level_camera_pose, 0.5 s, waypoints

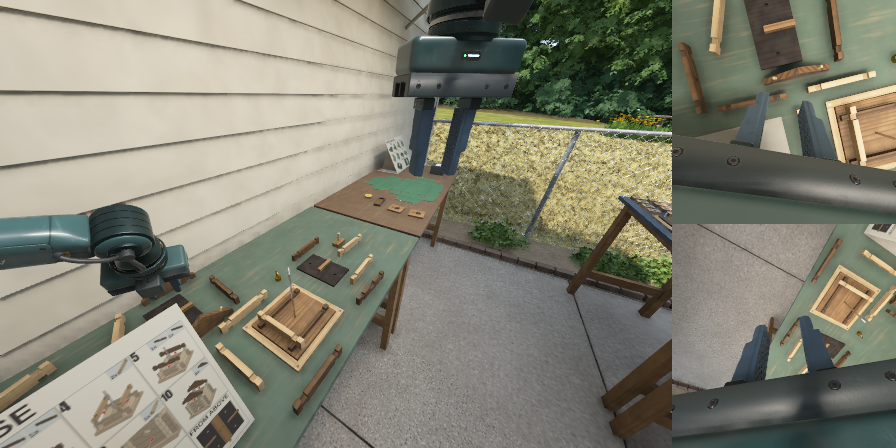R 121 74 280, 0 100 0, -99 0 -12, 32. L -354 346 335, -30 88 36, 85 8 52, 32. Base. Head -7 30. Camera 600, 0 50 87, 100 0 0
R530518320500600500401500488032 L412586334470588536585508552032 B500500500 E500500

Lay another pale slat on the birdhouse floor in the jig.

L379594324476589538595515526032
